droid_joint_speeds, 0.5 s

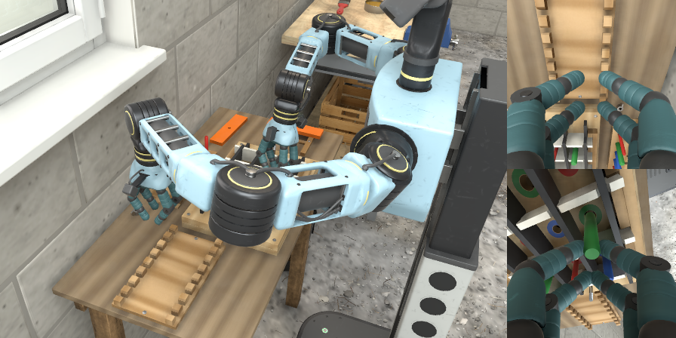R joints 90 35 -95 129 -97 76 116, 332 -23 84, 6 19 -98, -93 36 1, 9, tips 19 -12 130, 19 13 131, -19 5 130, -19 -5 130. L joints 114 59 -112 100 -78 86 38, 483 290 139, 0 0 -100, 100 0 0, 13, tips 19 15 131, 19 -15 131, -19 -15 131, -19 14 131. Torso joints 668. Base. Camera 38 969 836, 27 -76 -59, -93 -36 4

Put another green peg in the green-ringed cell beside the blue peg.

[-0.01, 0.00, -0.01, 0.00, -0.02, -0.01, 0.00, 1.00, 0.000, 0.000, 0.000, 0.000, 0.000, 0.000, 0.000, 0.000, 0.000, 0.000, 0.000, 0.000, 0.00, 0.00, 0.00, 0.00, 0.00, 0.00, 0.00, 0.89, 0.000, 0.000, 0.000, 0.000, 0.000, 0.000, 0.000, 0.000, 0.000, 0.000, 0.000, 0.000, 0.000, 0.000, 0.000, 0.000]
